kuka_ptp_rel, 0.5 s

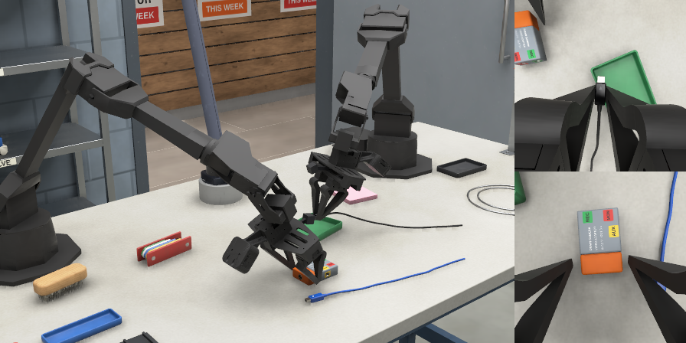R joints 39 34 84 26 50 111, 429 -80 16, -3 41 -91, 100 6 0, 66. L joints 53 26 88 17 56 125, 321 41 61, -7 -31 -95, -99 16 2, 11. Camera 1316 -725 594, -80 50 -33, 54 84 -2

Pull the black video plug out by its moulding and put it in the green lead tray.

R: PTP_REL {A1 -2.57, A2 -7.31, A3 -0.36, A4 -2.17, A5 8.70, A6 1.88}
L: PTP_REL {A1 4.43, A2 -1.45, A3 5.56, A4 -1.91, A5 -2.21, A6 0.02}
L: GRIP(0.8)
